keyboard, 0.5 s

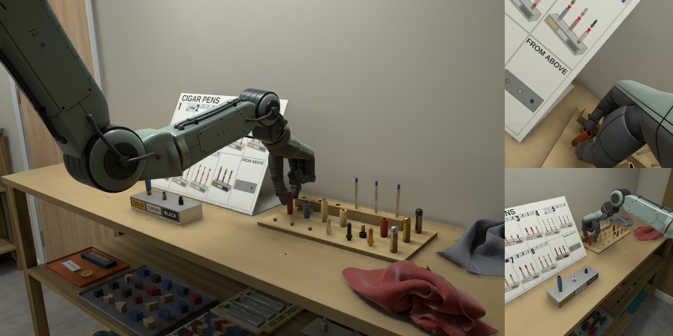R 73 356 1085, 3 100 3, 61 -4 79, 12, tips 20 34 148, 20 79 150, 8 52 89, -13 48 80. Camera 414, -1 26 97, 100 4 0

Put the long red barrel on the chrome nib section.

> x11 thumb 0 8 0 index 1 -8 0
